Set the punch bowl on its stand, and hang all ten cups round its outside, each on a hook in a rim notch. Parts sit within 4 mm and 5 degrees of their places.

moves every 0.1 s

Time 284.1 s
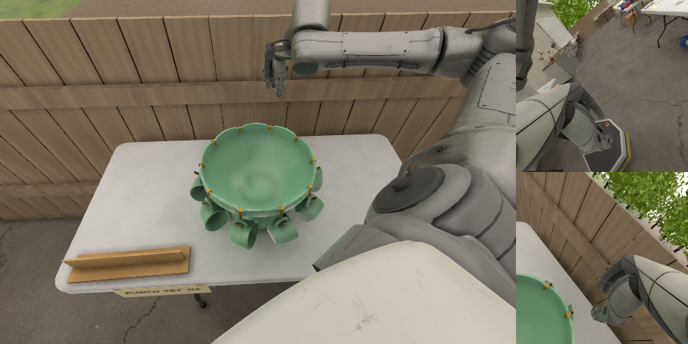C550 R513593408500600500463500593035t514525634i526576636m507576635r489543571e604544345 L374593271500600500473500596021t514475634i516424635m507453580r489457571e356518216 E462550

R503499497501498498500t500503501i500497500m500496500
R506501496503496495500t500501500i500498500m500499500
R511503495507493492500t500508499i499495499m500496499r500500499
R515505494510489488500t500502500i500499500m500499500r500501500
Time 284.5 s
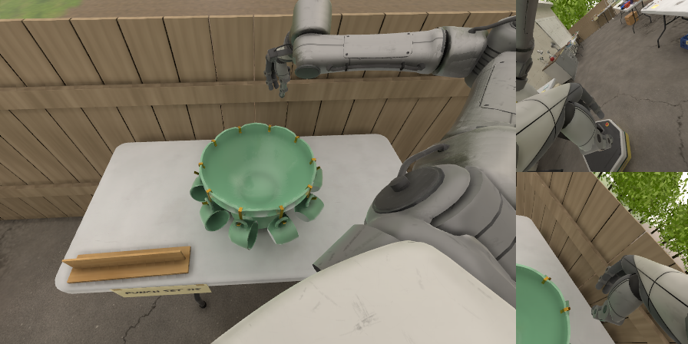C550 R515594407507600506457498590030t515528634i526573635m507574635r489543571e605542344 L374593271500600500473500596021t514475634i516424635m507453580r489457571e356518216 E462550

R519507492511486485500t500505499i500497499m500497499
R521510491512485483500t500498500i500501500m500500501r500500501
R521511492513484482500t500499500
R520511492513484482500
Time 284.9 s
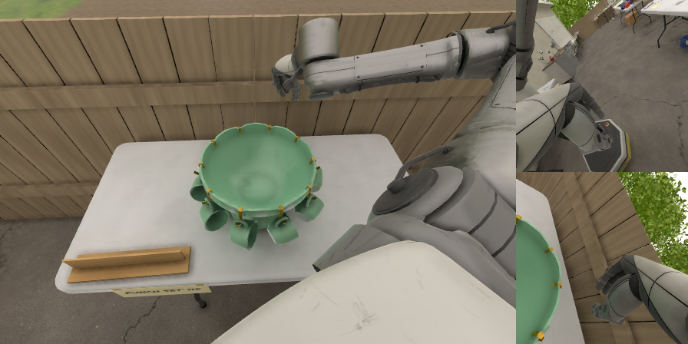C550 R523597405525594524440495580026t515530634i526572635m507572635r489544572e609537339 L374592271500600500473500596021t514475634i516424635m507453580r489457571e356518216 E462550

R520510491512484482500
R521510489511484482500
R522510488511484482500
R522510487511484482500
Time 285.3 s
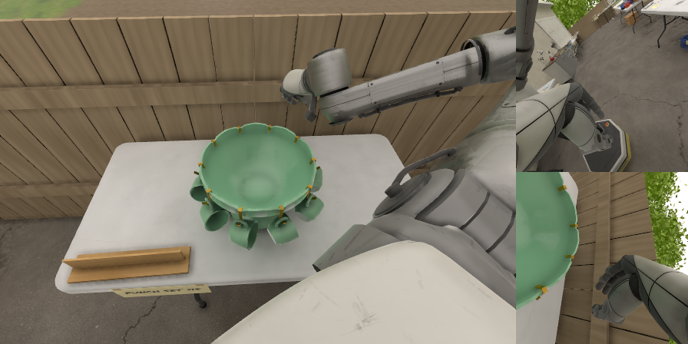C550 R534602402541576551420503560027t515529634i525573635m507573636r489544572e613531334 L374593271500600500473500596021t514475634i516424635m507453580r489457571e356518216 E462550

R521509486512484482500
R521508485511484482500
R521508483510484482500
R521508481510484482500
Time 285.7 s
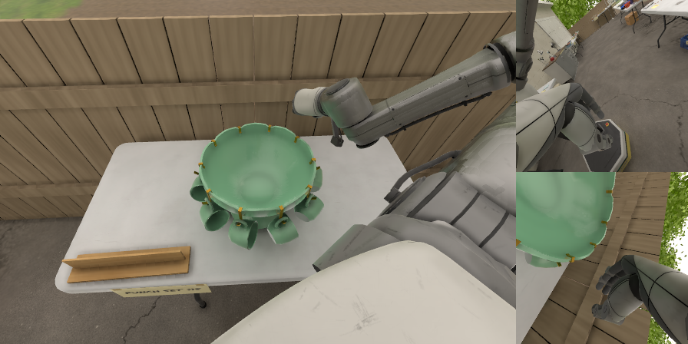C550 R543605397544554572410518541027t515529634i525573635m507573636r489543572e613523330 L374593271500600500473500596021t514475634i516424635m507453580r489457571e356518216 E462550

R520508478510483482500
R520507476510483482500
R520507474509483483500
R519508472509482484500
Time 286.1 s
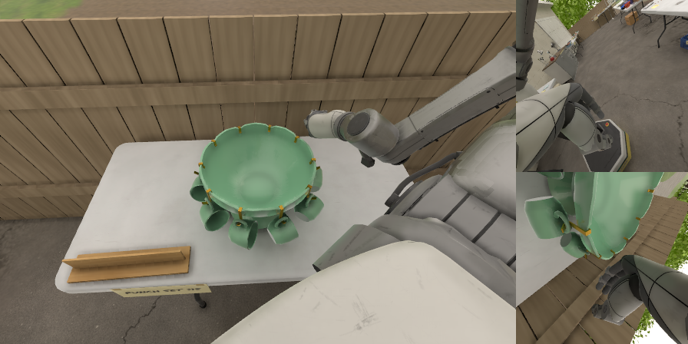C550 R551608388534531589410538521027t515529634i525573635m507573636r489543572e612515327 L374593271500600500473500596021t514475634i516424635m507453580r489457571e355518216 E462550

R517510470509482484500
R516512467509482484500
R514515465509481484500
R511517463509481485500
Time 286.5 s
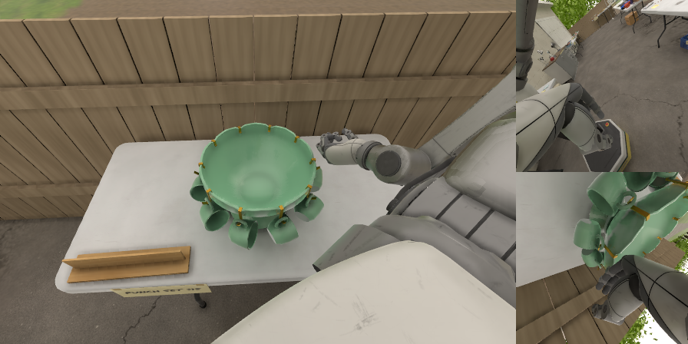C550 R557612376515515598416555505027t515529634i525573635m507573636r489543572e612515327 L374593271500600500473500596021t514475634i516424635m507453580r489457571e356518216 E462550

R509518462510481486500
R507520461510480487500
R504522460509480487500
R501523459509480487500
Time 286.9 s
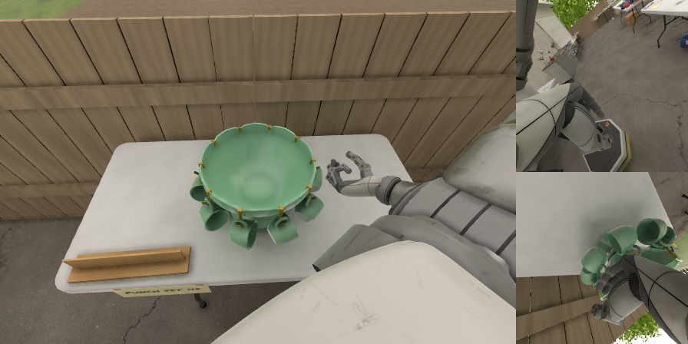C550 R559620359487501599430571490027t515529634i525573635m507573636r489543572e618525326 L374593271500600500473500596021t514475634i516424635m507453580r489457571e355518216 E462550

R499524459510479487500
R498525460510479488500
R495526461509479489500
R493526462509479489500
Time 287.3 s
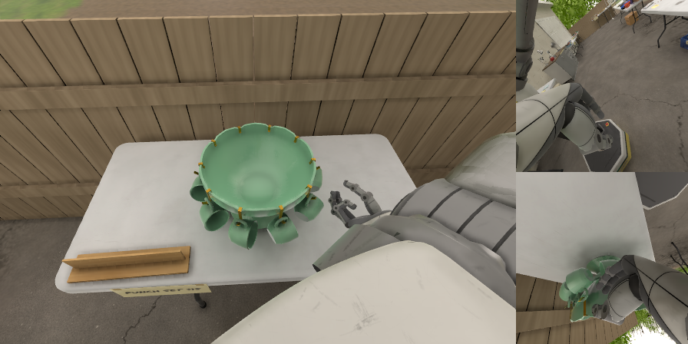C550 R557632339453492588452586482027t515529634i525573635m507573636r489543572e623538323 L374593271500600500473500596021t514475634i516424635m507453580r489457571e355518217 E462550

R491525465510479489500
R488525468510479489500
R486526473510479489500
R484525478511479490500
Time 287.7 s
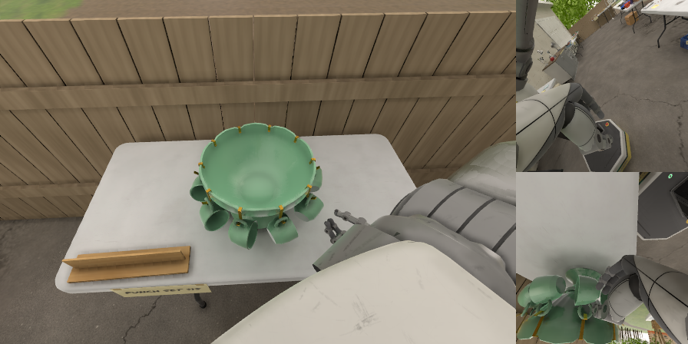C550 R552642326430490570470594483027t515529634i525573635m507573636r489543572e626550319 L374593271500600500473500596021t514475634i516424635m507453580r489457571e355518217 E462550

R482524486511479490500
R480524493510479490500
R480521499509481491500
R482517503508484492500
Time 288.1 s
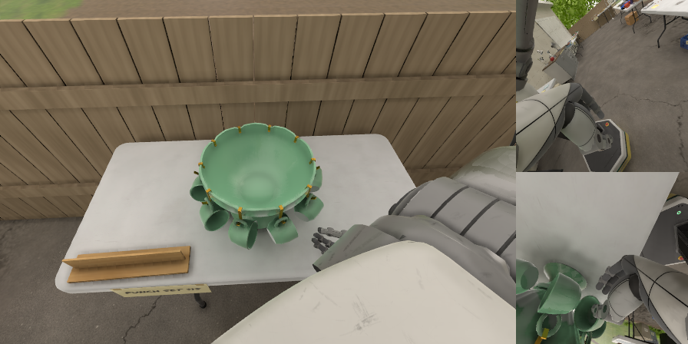C550 R542654320409493541489599493027t515529634i525573635m507573636r489543572e625559320 L374593271500600500473500596021t514475634i516424635m507453580r489457571e355518217 E462550

R487512505506488494500
R491507504503493496500
R495503501501497498500
hold
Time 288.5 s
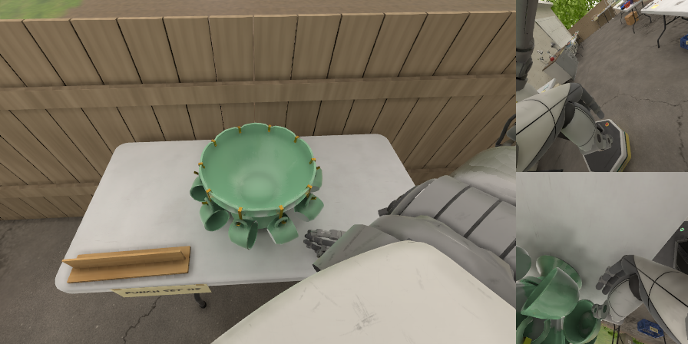C550 R538658321404497529496600498027t515529634i525573635m507573636r489543572e624561322 L374593271500600500473500596021t514475634i516424635m507453580r489457571e355518216 E462550

hold
hold
R498499499
R495499500
R492500501
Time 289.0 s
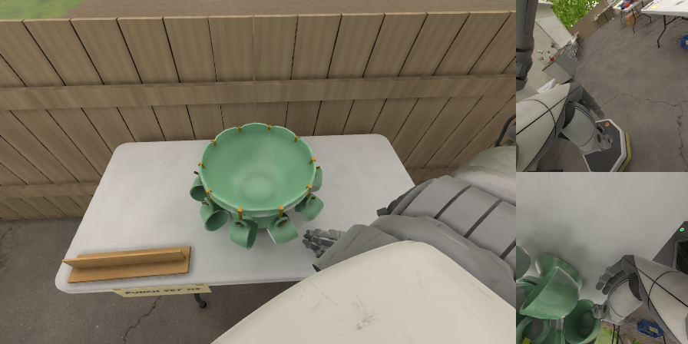C550 R537658321404497529496600498027t515529634i525573635m507573636r489543572e624561322 L374593271500600500473500596021t514475634i516424635m507453580r489457571e355518217 E462550

R489500502500499500500
R488500502
R488500502e497505504
R488500502501500500500e496507504
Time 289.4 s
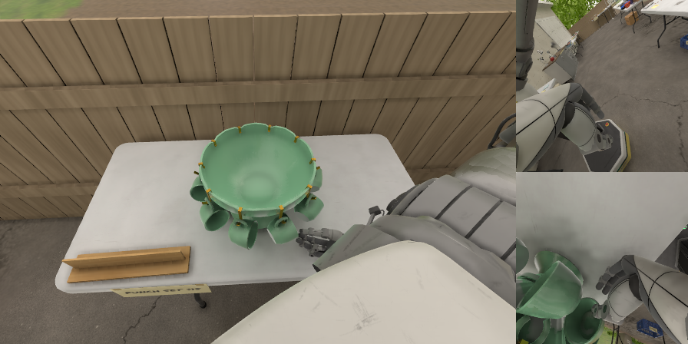C550 R532659323404497528496600498027t515529634i525573635m507573636r489543572e623564323 L374593271500600500473500596021t514475634i516424635m507453580r489457571e355518217 E462550

R488500502e497508502
R489500501
R489500501
R489500502
